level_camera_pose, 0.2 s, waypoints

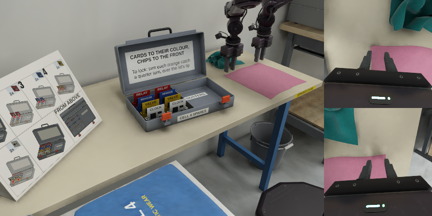R 516 604 1459, 0 100 0, 81 -1 58, 34. L 331 598 1318, 1 100 0, 81 0 58, 33. Base. Camera 638, 0 53 85, 100 0 0
R629651615500600500581499558034 L583649580501600500581500558033 B500500500

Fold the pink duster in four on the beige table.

R629653615500600500581499558034 L582653580501600500581500558033
